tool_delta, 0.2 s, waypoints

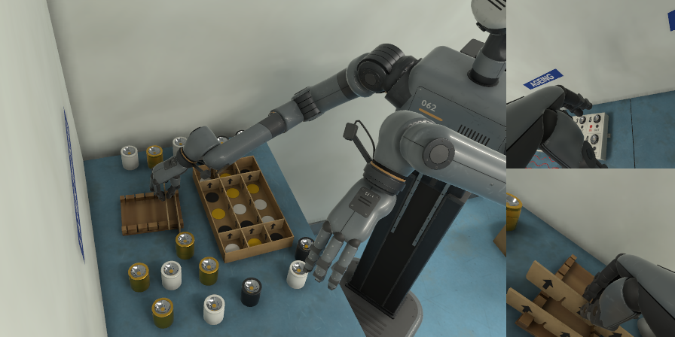R -161 1102 939, -4 100 -1, -97 -4 -23, 0, tips 17 39 123, 24 54 125, 6 54 124, -13 40 64. L 197 651 462, 0 100 0, 63 0 78, 96, tips 17 13 122, 29 -106 123, 6 -107 125, -18 -107 121. Base. Camera 1186, 7 71 70, 100 -9 0

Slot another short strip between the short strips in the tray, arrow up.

R501495456500500496501t502515495i499491497m500493497r500500497 L500501500 B500500500
